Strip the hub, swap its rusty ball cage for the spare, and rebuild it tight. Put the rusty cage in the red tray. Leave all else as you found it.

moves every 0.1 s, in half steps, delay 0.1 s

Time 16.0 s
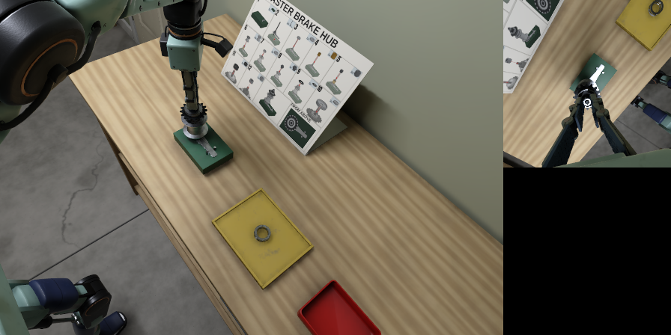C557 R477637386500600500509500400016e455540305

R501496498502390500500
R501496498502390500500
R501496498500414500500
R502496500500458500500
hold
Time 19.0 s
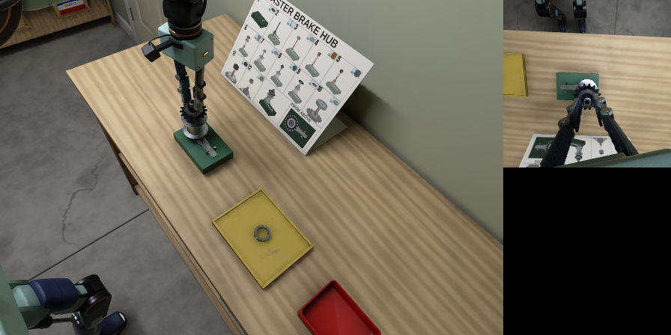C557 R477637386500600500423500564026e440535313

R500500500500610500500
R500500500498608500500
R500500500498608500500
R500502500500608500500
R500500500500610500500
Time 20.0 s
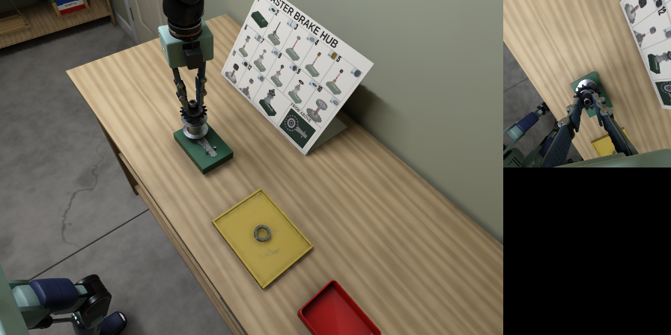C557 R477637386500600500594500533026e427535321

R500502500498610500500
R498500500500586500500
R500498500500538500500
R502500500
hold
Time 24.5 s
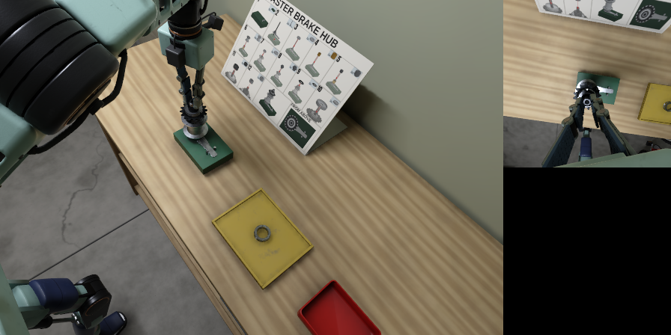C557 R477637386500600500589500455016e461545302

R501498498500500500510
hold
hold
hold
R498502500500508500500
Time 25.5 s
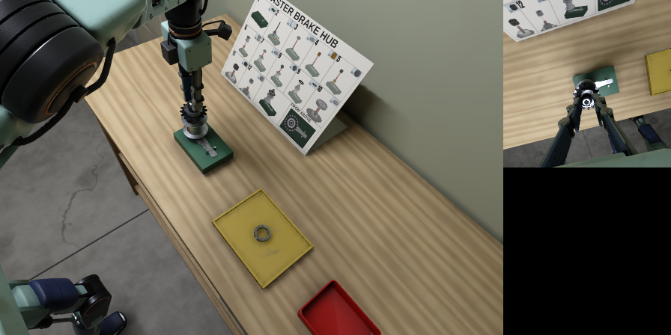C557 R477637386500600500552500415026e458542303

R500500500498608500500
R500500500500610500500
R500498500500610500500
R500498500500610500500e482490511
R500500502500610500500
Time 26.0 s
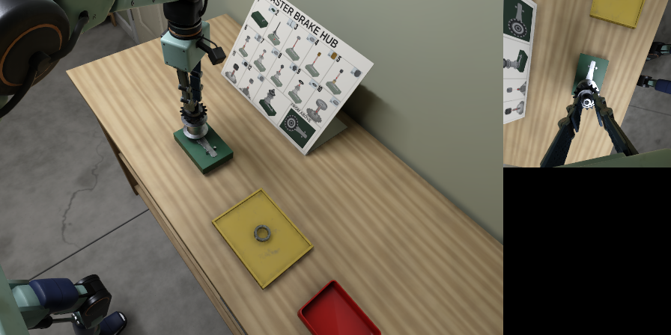C557 R477637386500600500453500412026e451538307

R500502500498610500500
R498500500498610500500
R498500500500610500500
R500500500500610500500
R500500500500610500500
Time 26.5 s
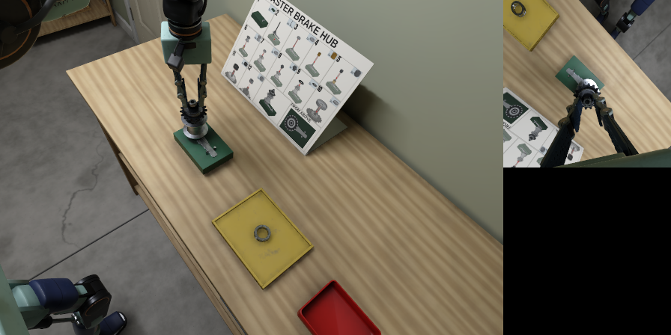C557 R477637386500600500400500497026e445535310

R500500500500610500500
R500500500498612500500
R500500500498608500500
R500502500500608500500
R500500500500608500500
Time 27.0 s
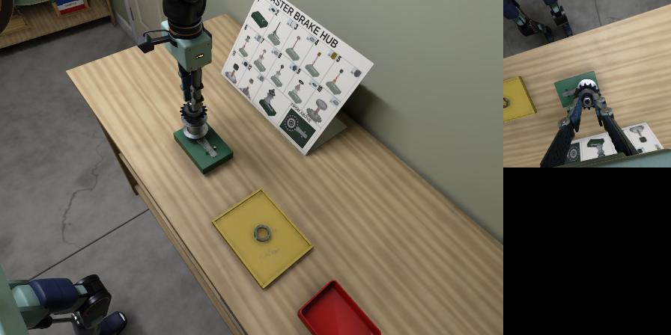C557 R477637386500600500448500585026e438534314

R500500500500610500500
R498500500500608500500
R498500500498610500500
R500500500498612500500
R500502500500608500500
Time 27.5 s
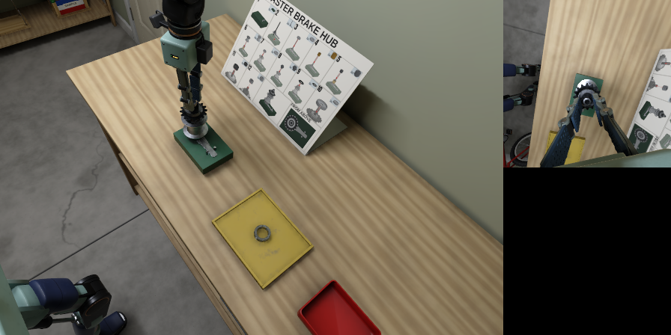C557 R477637386500600500548500588026e431534318

R500500500500610500500
R500500500498610500500
R500502500498608500500
R500500500500608500500e484502510
R500498500500604500500
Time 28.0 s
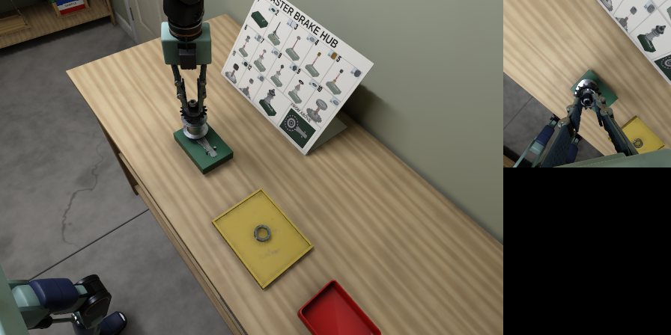C557 R477637386500600500600500504026e425535322

R500500500500564500500
R500502500498522500500
hold
R500500500500500500474
hold
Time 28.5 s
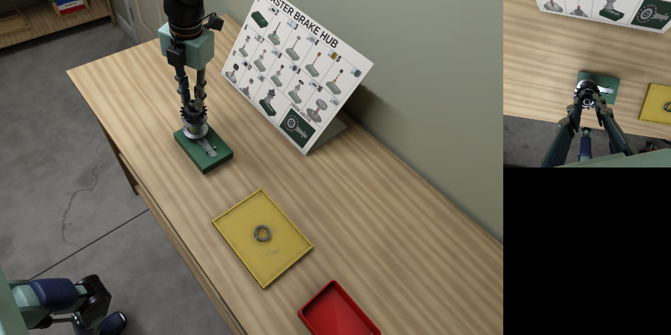C557 R477637386499600500589500455026e423536324

hold
hold
hold
hold
R500500500500492500500
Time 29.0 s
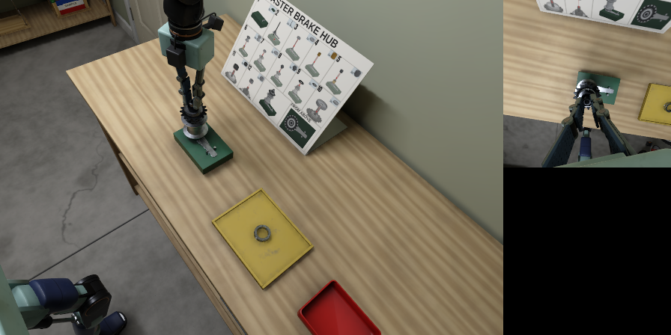C557 R477637386500600500589500455016e423536324

R500500500500452500500
R500500500500412500500
R500498500502394500500
R500498500502390500500
R500498500502390500500
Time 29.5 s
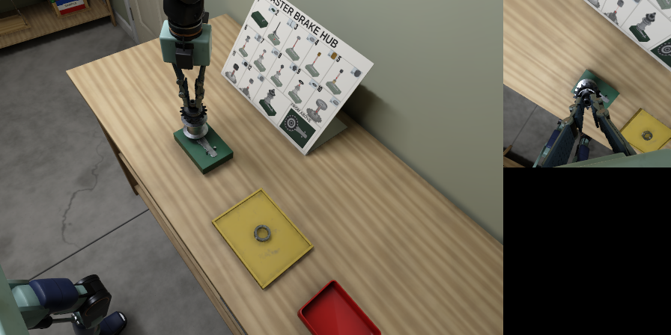C557 R477637386500600500600500509016e426535322

R500498500502392500500
R500498500502390500500
R500498500502390500500
R500498500500392500500
R500498500500390500500
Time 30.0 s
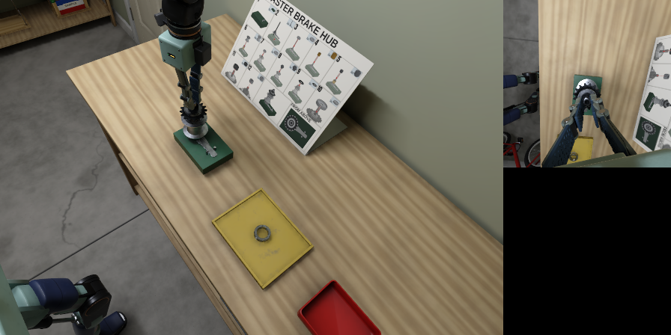C557 R477637386500600500542500591016e432534318

R500498500500390502500
R500498500500390502500
R500498500502390500500
R500498498502388500500
R500498498500390502500
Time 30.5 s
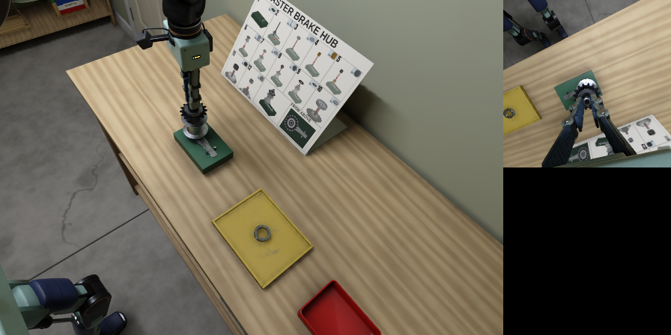C557 R477637386500600500442500582016e438534314

R502498500500390502500
R502498500500392500500e531508482
R500498498500392500500
R501498498500390500500
R501498498500388500500
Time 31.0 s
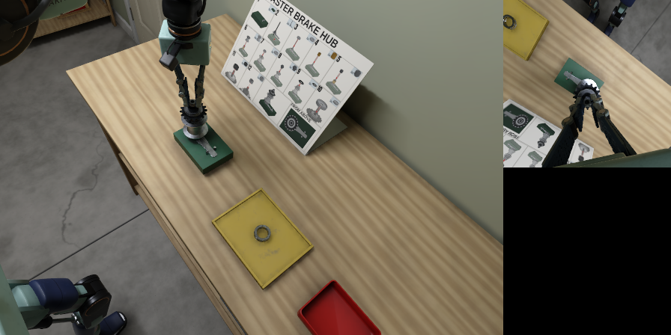C557 R477637386500600500400500492016e445536310

R501498498500390500500
R501498498500392500500
R501496498500392500500
R501496498500392500500
R501496498500390500500
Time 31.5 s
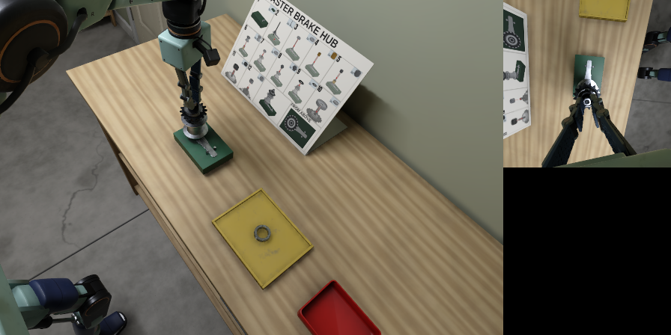C557 R477637386500600500458500409016e451538307

R504496499500390502500
R504496499500390500500
R501496498502392500500
R501496498502392500500
R501496498500398500500e526520487
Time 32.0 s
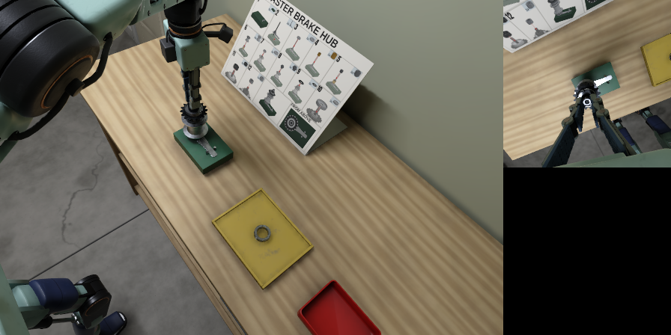C557 R477637386500600500558500418016e458542304

R501496498500438500500
R501496498500478500500
hold
hold
R501496498500502500510
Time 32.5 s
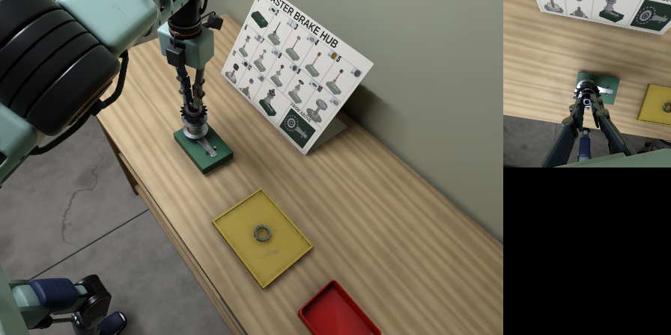C557 R477637386500600500590500456016e461545302

hold
hold
hold
R498502500500508500500
R498502500500546500500
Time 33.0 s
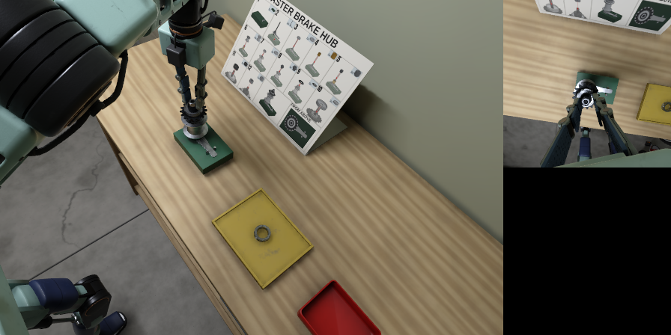C557 R477636386500600500589500455026e461545302

R498502500500588500500
R499500502500606500500
R500498500500608500500
R500498500500612500500
R498500500500612500500
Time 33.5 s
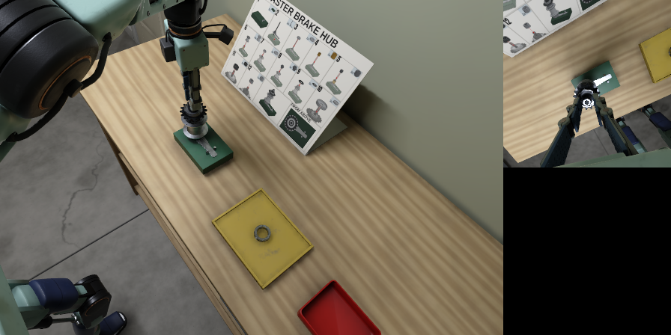C557 R477636386500600500534500406026e456541304

R500500500498610500500
R500500500498608500500
R500500500500610500500
R500500500500610500500
R500500500500608500500
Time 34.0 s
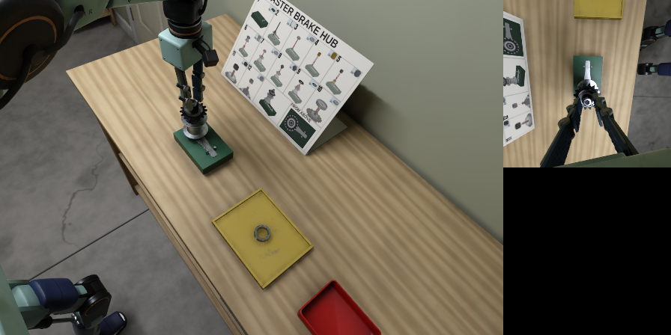C557 R477636386500600500435500424026e449537307

R500500502500610500500
R498500500500608500500
R500500500500610500500
R500500500500612500500e482496511
R500500500498610500500
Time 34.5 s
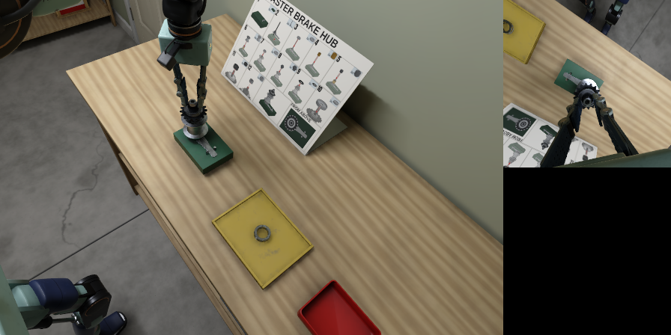C557 R477636386500600500402500518026e443535311

R500500500498610500500
R498500500500610500500
R498500500500610500500
R500500500500610500500
R500500500500608500500
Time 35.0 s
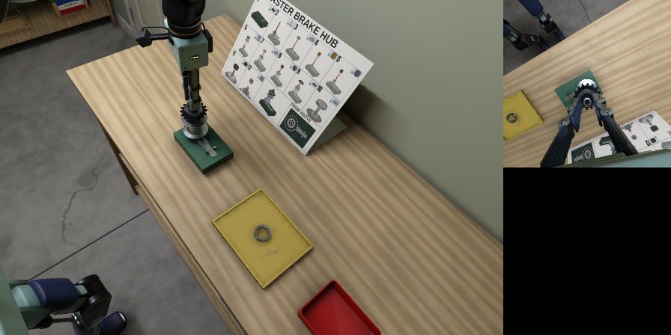C557 R477636386500600500467500594026e437534315

R500500500500610500500
R500500500500608500500
R500500500498608500500
R500500500498610500500
R500502500500610500500
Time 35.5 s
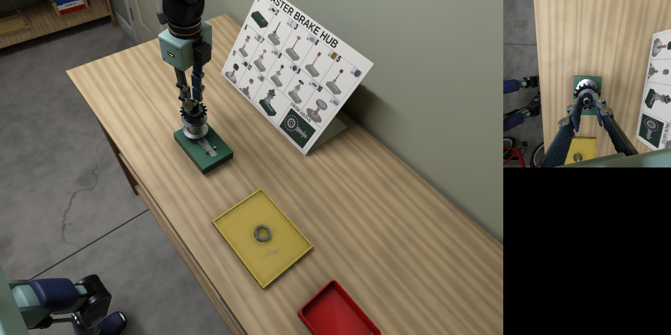C557 R477636386500600500564500576026e431534318

R500502500500610500500
R500500500498608500500
R500500500498608500500
R500500500500600500500
R500500500500564500500
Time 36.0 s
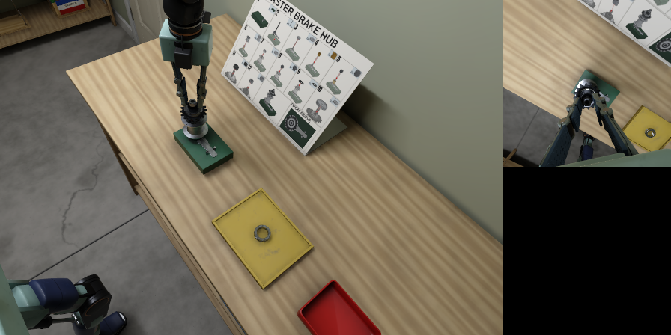C557 R477636386500600500598500483026e424535323

R500500500500522500500
hold
R500500498500500498474
hold
R500500500
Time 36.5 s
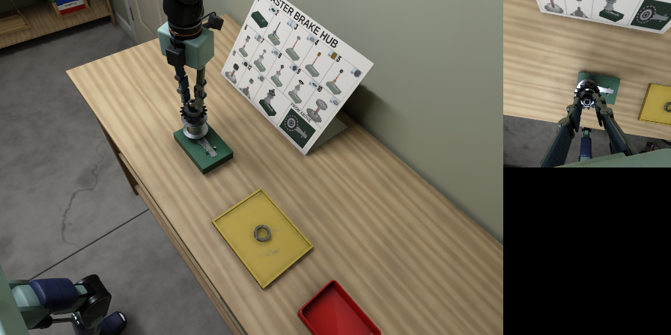C557 R477636386500600500589500455026e422536324

hold
hold
hold
R500500500500492500500
R500500500500454500500
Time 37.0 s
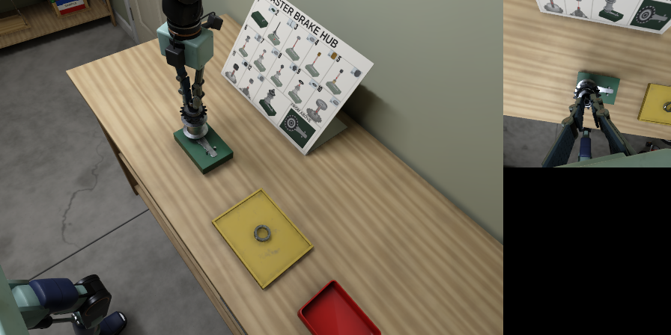C557 R477636386500600500589500455016e422535324

R500500500500414500500
R500500500500398500500
R500500500500394500500
R500500500500394500500
R500500500500394500500
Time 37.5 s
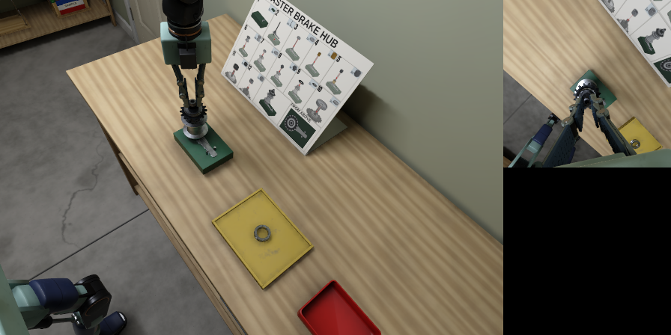C557 R477636386500600500596500527016e427534321

R500500500500394500500
R500498500502392500500e528496481
R500498500502394501500
R500498500500394502500
R500498500500396500500
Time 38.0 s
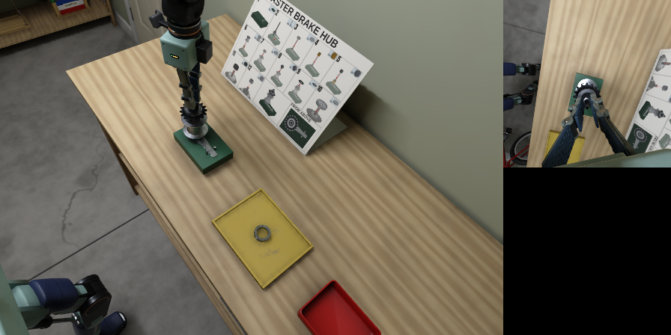C557 R477636386500600500528500596016e433534317

R500498500502392500500
R500498500502396500500
R500498500500400500500
R500496500498440500500
R500492500500478500500
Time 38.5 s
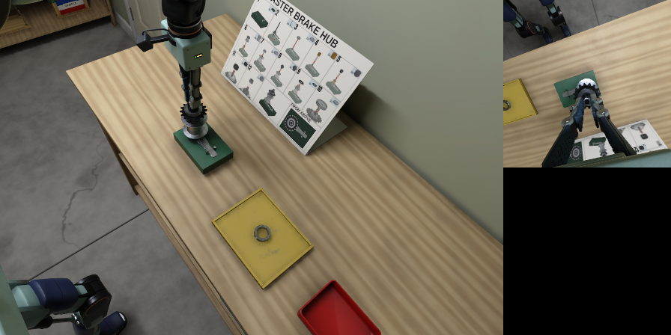C557 R477636386500600500436500577016e439534313

hold
R500498498
hold
hold
R500486500
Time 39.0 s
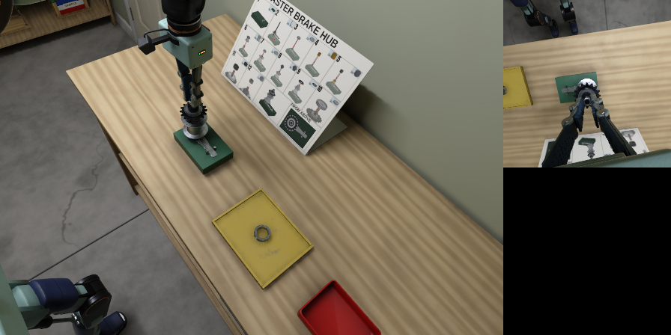C557 R477635386500600500429500570016e439534312

R501470496
R509464477500502500500
R520470456
R530484431500504500500
R536500415498506500500
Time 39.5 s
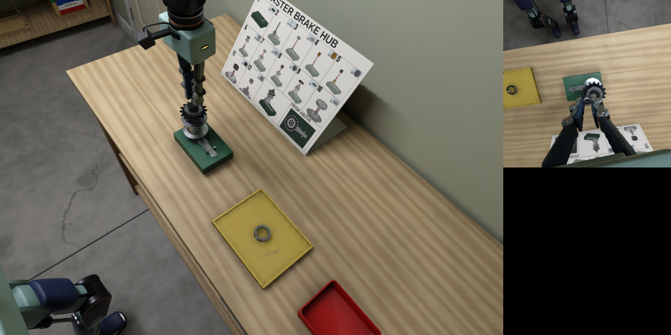C557 R480628379500600501430500571016e438530308

R535516411498506500500
R534528415498504500500
R534544421498504500500
R532558430500506500500
R525574442500506500500
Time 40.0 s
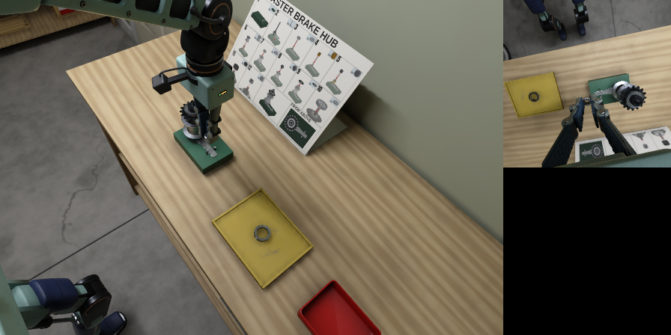C557 R490636356500600500433500574016e440524297

R519584454500506500500
R513590468500506500500
R509596477
R507592488500504498500
R502584493500506498500
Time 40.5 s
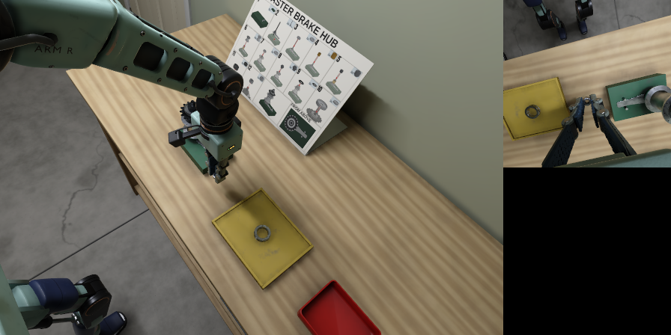C557 R494660346499600500437500577016e448530298

R500570498
R500548500
R500526500
R500510500502500500515
hold
